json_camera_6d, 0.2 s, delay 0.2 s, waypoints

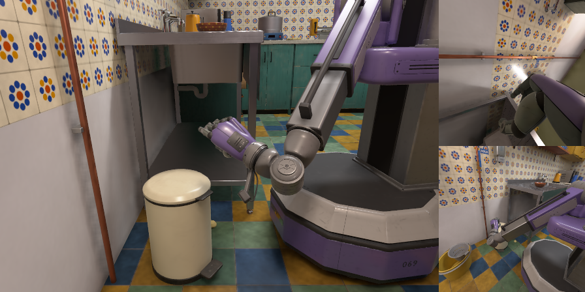R -23 -21 712, -39 -10 92, -67 -65 -36, 28, tips 15 15 122, 15 80 123, 7 36 87, -9 32 79, -18 32 70. Camera 714, -2 -94 -34
{"arm": {"position": [-0.023, -0.021, 0.712], "rotation": [-0.633, 0.750, -0.190, -0.668, -0.654, -0.356], "gripper": 0.028, "thumb": [0.015, 0.015, 0.122], "index": [0.015, 0.080, 0.123], "middle": [0.007, 0.036, 0.087], "ring": [-0.009, 0.032, 0.079], "little": [-0.018, 0.032, 0.070]}}

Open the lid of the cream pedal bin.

{"arm": {"position": [-0.022, 0.016, 0.725], "rotation": [-0.632, 0.752, -0.190, -0.671, -0.653, -0.352], "gripper": 0.029, "thumb": [0.016, 0.015, 0.122], "index": [0.015, 0.080, 0.123], "middle": [0.007, 0.036, 0.087], "ring": [-0.009, 0.032, 0.078], "little": [-0.018, 0.033, 0.071]}}
